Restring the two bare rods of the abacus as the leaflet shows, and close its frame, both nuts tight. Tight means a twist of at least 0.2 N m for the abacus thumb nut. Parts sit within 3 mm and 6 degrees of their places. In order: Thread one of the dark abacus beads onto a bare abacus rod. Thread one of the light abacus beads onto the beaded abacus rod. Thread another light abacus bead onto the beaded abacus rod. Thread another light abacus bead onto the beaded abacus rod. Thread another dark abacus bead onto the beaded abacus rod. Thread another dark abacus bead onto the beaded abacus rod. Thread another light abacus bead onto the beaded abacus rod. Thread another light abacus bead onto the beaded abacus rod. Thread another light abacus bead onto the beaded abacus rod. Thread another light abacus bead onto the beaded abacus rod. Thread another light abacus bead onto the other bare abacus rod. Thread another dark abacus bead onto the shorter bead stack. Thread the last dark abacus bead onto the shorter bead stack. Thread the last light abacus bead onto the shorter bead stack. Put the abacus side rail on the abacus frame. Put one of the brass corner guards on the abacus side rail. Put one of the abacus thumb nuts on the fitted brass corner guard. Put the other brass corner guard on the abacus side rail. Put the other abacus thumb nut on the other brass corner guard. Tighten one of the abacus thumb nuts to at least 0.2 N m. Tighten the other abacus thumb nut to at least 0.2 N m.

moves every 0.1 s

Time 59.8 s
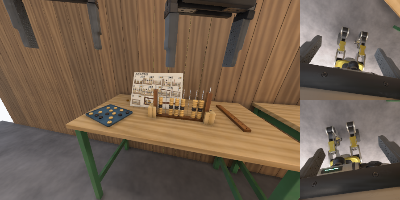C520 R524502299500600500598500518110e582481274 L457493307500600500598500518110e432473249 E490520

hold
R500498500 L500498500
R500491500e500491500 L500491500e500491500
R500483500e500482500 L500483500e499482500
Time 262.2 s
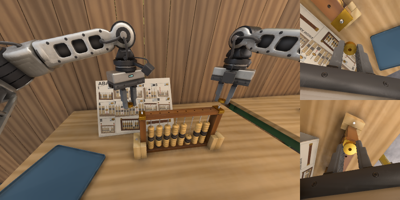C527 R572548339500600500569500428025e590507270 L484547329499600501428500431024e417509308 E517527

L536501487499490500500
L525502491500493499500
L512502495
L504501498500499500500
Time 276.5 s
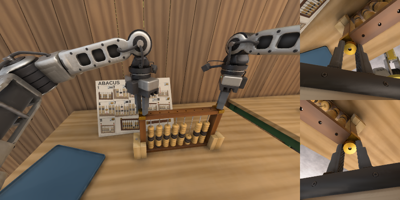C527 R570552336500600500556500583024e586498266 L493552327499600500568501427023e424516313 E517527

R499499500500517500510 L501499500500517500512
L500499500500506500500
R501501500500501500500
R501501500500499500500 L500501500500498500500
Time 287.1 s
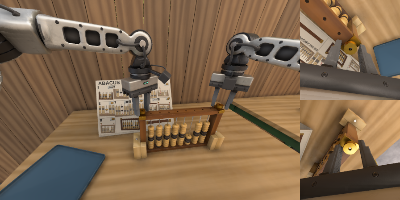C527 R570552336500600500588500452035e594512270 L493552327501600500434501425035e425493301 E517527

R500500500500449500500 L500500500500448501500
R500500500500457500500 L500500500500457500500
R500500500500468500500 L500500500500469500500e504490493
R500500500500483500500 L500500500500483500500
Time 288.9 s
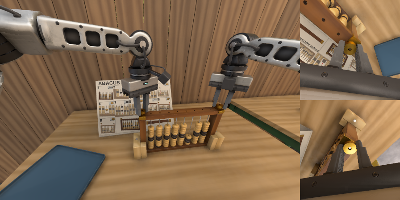C527 R570552336500600500575500434025e594512270 L493552326500600500419500442023e425494302 E517527

R500500500500552500500 L500500500500552500500
R500500500500552500500 L500500500500553500500e499509506
R500500500500553500500 L501500500500553500500
R501500500500553500500 L501500500500552500500
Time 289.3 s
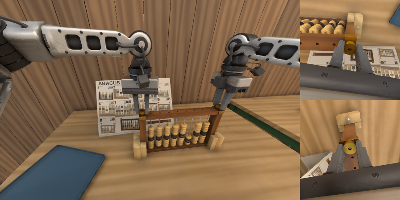C527 R570552336500600500507500400025e593510269 L493552327501600500401500516023e424498304 E517527

R500500500500552500500 L501500500500552500500
R500500500500552500500e498493497 L501500500500553500500
R500500500500553500500 L501500500500553500500
R500500500500553500500 L501500500500552500500e501507504
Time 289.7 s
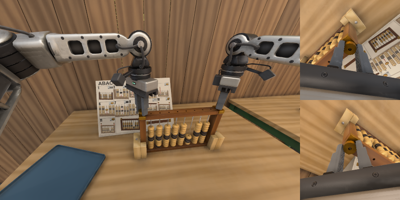C527 R570552336500600500434500425025e592508269 L493552327500600500441500581023e423503307 E517527

R500500499500552500500 L501500500500552500500
R500500499500552500500 L501500500500553500500
R500500500500553500500 L501500500500553500500
R500500500500553500500 L501500500500552500500e502506504
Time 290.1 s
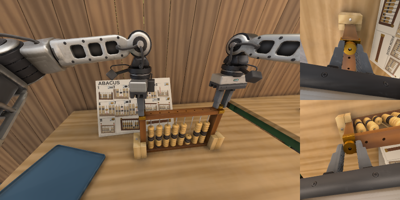C527 R570552336500600500400500493025e592506268 L492552327500600500515500599023e423507309 E517527

R500500499500552500500 L501500500500552500500
R500499499500552500500 L501500500500553500500
R500499500500552500500e495492498 L501500500500553500500
R500499500500553500500 L501500500500553500500
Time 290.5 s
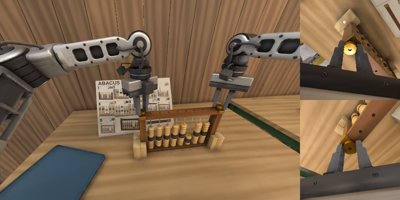C527 R570552336500600500424500565025e591503267 L493552327500600500580500560023e423510311 E517527

R500499500500553500500 L501500500500553500500e502506503
R499499500499552500500 L501500500500552500500
R499499500500552500500 L501500499500552500500
R499499499500553500500 L501500499500553500500
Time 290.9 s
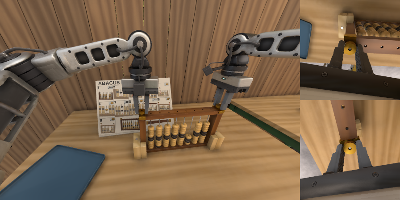C527 R570552336500600500491500600025e589501267 L493552327500600500599500486023e424514312 E517527

R499499500500553500500 L501499499500553500500e502505502
R499499500500551500500 L501499499500551500500
R499499500500542500500 L501499499500542500500
R499499500500531500515e494493499 L500499500500532500515
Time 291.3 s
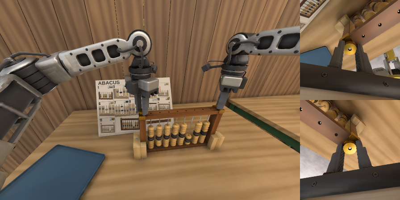C527 R570552336500600500556500583027e587498266 L493552327500600500569500427024e424516313 E517527

R499499500500517500510 L500499500500518500512
R501500500500506500500
R501501500
R501500500500499500500 L501501500500498500500
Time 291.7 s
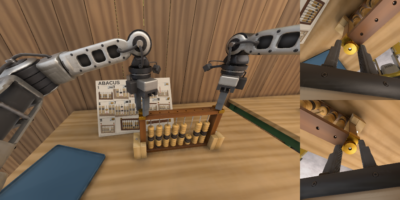C527 R570552336500600500564500577035e586497266 L493552327500600500561500421035e425517313 E517527

R500500500500492500500 L500501500500492500500
R500501500500482500500 L500501500500483500500
R500501500500467500500 L500500500500468500500e499494498
R500500500500455500500 L500500499500454500500
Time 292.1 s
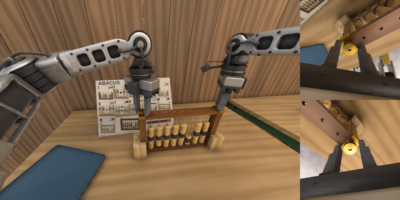C527 R570552336500600500533500595035e587498266 L493552327500600500585500447035e424516313 E517527

R501500500500449500500 L500500500500448500500
R500501500500447500500 L500500500500447500500e500492497
R500500500500446500500 L500500500500447500500
R500500500500447500500 L500500500500447500500
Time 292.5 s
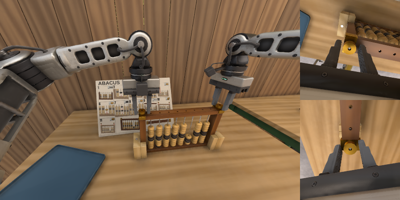C527 R570552336500600500456500590035e589501267 L493552327500600500597500523035e424513312 E517527

R500500500500447500500 L500500500500447500500e498491496
R500500500500447500500 L500500500500447500500
R500500500500447500500 L500499500500447500500
R500500500500447500500 L500500500500446500500
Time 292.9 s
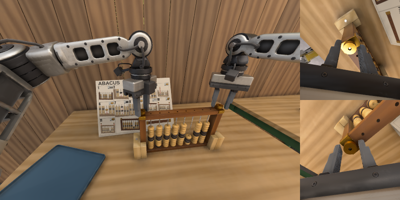C527 R570552336500600500405500532035e591504268 L493552327500600500552501585035e424509311 E517527

R500500500500447500500 L500500500500446500500e499490495
R500500500501447500500e502502500 L500500500500447500500
R500500500500447500500 L500499500501447500500
R500500500500447500500 L500500500501447500500
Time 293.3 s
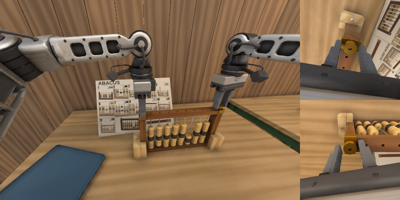C527 R570552336500600500411500455035e592506268 L493552327500600500476500597035e424505309 E517527

R500501500500446500500 L500500500500447500500
R500500500500446500500 L500500500500447500500e500490495
R500500500500447500500 L500500500500447500500
R500500500500447500500 L500500500500447500500
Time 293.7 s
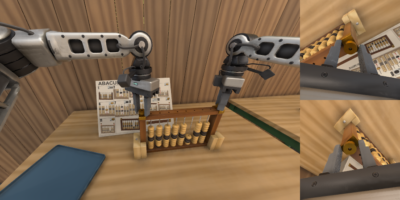C527 R570552336500600500469500405035e593509269 L493552327500600500414500551035e424502307 E517527

R500500500500447500500 L500500500500447500500e501489493
R500500500500447500500 L500500500500447500500
R500500500500447500500 L500500500500447500500
R500500500500447500500e500501501 L500500500500447500500
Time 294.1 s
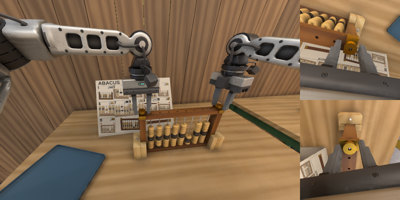C527 R570552336500600500546500411035e594511269 L493552327500600500403500475035e424497304 E517527

R500500500500447500500 L500500500500447500500
R500500500500447500500 L500500500500447500500e504486492
R500500500500447500500 L500500500500447500500
R500500500500448500500 L500499500500448501500
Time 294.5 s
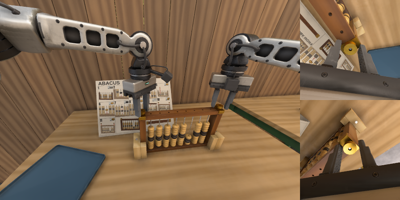C527 R570552336500600500595500470035e594512270 L493553327500600500450500413035e425492301 E517527

R500500500500457500500 L500500500500457500500
R500500500500469500500 L500500500500469500500
R500500500500483500500 L500500500500483500500
hold
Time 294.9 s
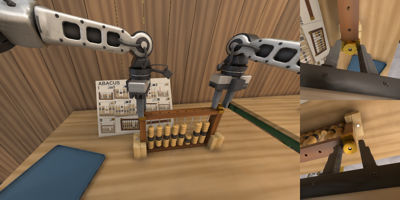C527 R570552336499600500600501509035e594513270 L493552327500600500487500401035e427489299 E517527

hold
R500500500500500499465 L500500500500500500465
hold
R499500500500500500500
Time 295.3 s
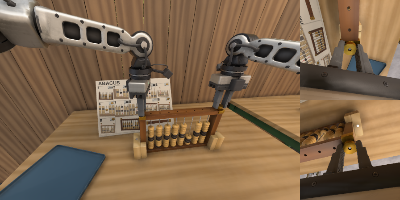C527 R570552336500600500600500509025e594513270 L493552327500600500487500401023e427489299 E517527

hold
hold
R500500500
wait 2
R500500500500512500500 L499500500500512500500
R500500500500525500500 L499500500500525500500
R500500500500537500500 L500500500500538500500
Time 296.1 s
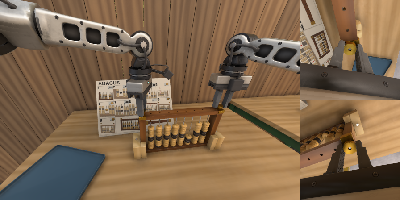C527 R570552336500600500600500491025e594513270 L493552327500600500470500405023e426490300 E517527

R500500500500546500500 L500500500500547500500e497509506
R500500500500550500500 L500500500500551500500
R500500500500551500500e499494497 L500500500500551500500
R500500500500551500500 L500500500500551500500
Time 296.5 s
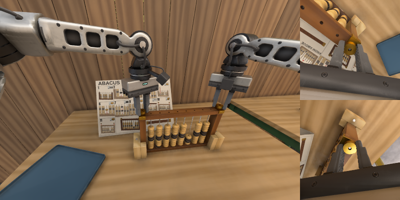C527 R570552336500600500570500428025e594511270 L493552326500600500414500449023e425495303 E517527

R500500500500551500500 L500500500500551500500
R501500500500551500500 L500500501500552500500
R501500500500551500500 L500500501500552500500e500508505
R501500500500551500500 L501500501500551500500
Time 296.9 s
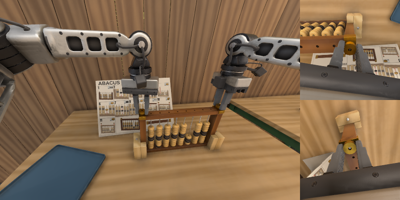C527 R570552336500600500501500400025e593510269 L493552326500600500403500523023e424500305 E517527

R501500500500551500500 L501500501500551500500
R501500500500551500500e499493497 L501500500500552500500
R500500500500551500500 L501500500500552500500
R500500499500551500500 L501500500500552500500
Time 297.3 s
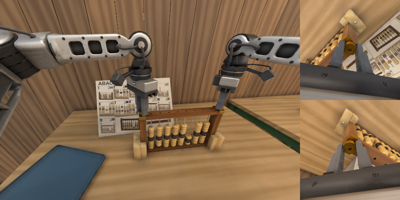C527 R570552336500600500432500427025e593508269 L493553326500600500446500584023e423504308 E517527

R500500499500551500500 L501500500500552500500e500507503
R500500499500551500500 L501500500500551499500
R500500500500551500500 L501500500500550499500
R500500500500551500500 L501500500499544500500
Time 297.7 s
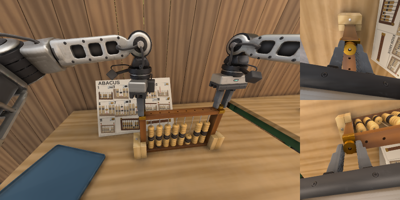C527 R570552336500600500400500494025e592506268 L492552327500600500518500598023e423507309 E517527

R500500500500550500500e496492499 L501499500500537500500
R499499499500543500500 L501499500500532500500
R499499499500536500500 L501499499500529500500
R499499500499532500500 L501499499500526500500e501501501
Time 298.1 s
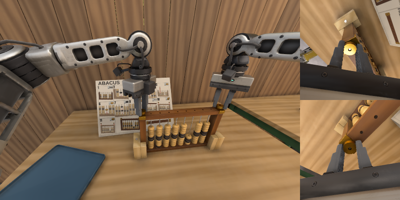C527 R570552336500600501417500555025e591503267 L492552327500600500563500578023e423510311 E517527

R499499500499529500500 L501499499499524500500
R499499500500526500500 L501499499499522500500
R499499500500524500500 L501499499500520500500
R499499499500521500500 L501499499500519500500
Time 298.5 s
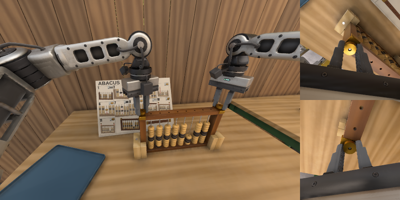C527 R570552336500600500445500584024e590502267 L493553327500600500584500554023e424511311 E517527

R499499500500519500500 L501499499500520500500
R499499500500519500500 L501499499500520500500
R499499500500519500500 L501499499500520500500
R500499500500518500500 L500499499500520500500
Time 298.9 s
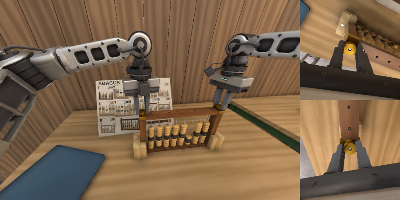C527 R570552336500600500468500595024e589501267 L493553327500600500595500532023e424513312 E517527

R500499500500518500500 L500499499499520500500e500500500
R500499500500519500500 L500499499499519500500
R500499500500519500500 L500499500500516500500
R500499500500517500500 L500500500500510500500
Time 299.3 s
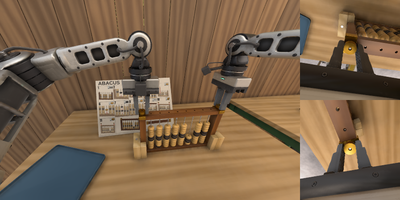C527 R570552336500600499498501600023e589501267 L493552327500600500600500504025e424513312 E517527

R500499500500514500500
R500499500500509500500
hold
hold
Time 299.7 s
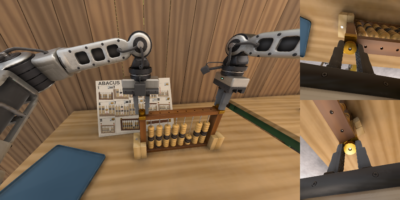C527 R570552336500600500511500599023e589500267 L493552327500600500600500501025e424513312 E517527

hold
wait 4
R500498500500508500500
R500498500500516500500
R500499500500520500500e496494498
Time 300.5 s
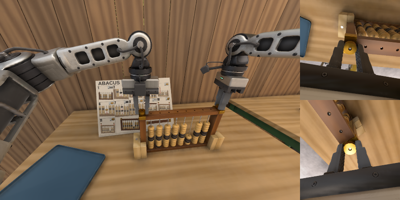C527 R570552336500600500521501598023e588500267 L493552327500600500600500501025e424513312 E517527

R500499500500519499500
R500499500500512499500
hold
hold
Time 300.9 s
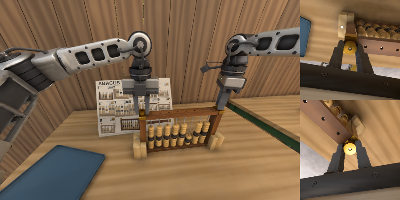C527 R570552336500600500537500593023e587499266 L493553327500600500600500501025e424513312 E517527

R500499500500510500500
R500499500500517500500
R500499500500520500500
R500499500500519500500
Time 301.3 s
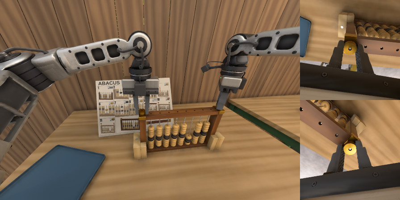C527 R570552336500600500553500585024e587498266 L493553327500600500600500501025e424513312 E517527

R500499500500513500500
hold
hold
R500499499501501500519 L500499500501500500519
